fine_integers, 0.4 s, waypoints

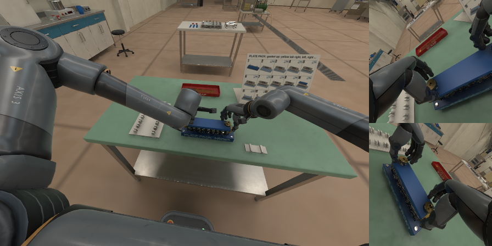R 544 -142 98, 3 1 -100, 86 52 3, 57, tips 17 5 124, 26 79 125, 6 79 125, -15 78 121. L 548 39 99, 2 1 -100, -100 -9 -2, 42, tips 17 -17 123, 26 -76 124, 6 -76 124, -15 -76 121. Base. Camera 127 11 543, 65 9 -75, 14 -99 0
54428,-14180,9816,15358,27220,374,5736,1656,496,12354,2643,7860,12463,560,7905,12476,-1534,7759,12061,54795,3893,9891,-23088,21007,-176,4227,1698,-1694,12336,2615,-7551,12426,560,-7592,12446,-1521,-7637,12139,0,0,0

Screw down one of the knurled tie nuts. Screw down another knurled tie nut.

54448,-14178,9790,15392,27220,365,3242,1695,2007,12366,2519,6596,12430,560,6618,12442,-1423,6646,12062,54780,3914,9890,-23083,21010,-176,2492,1699,-2772,12336,2513,-6629,12426,560,-6563,12445,-1419,-6511,12140,4,0,-9
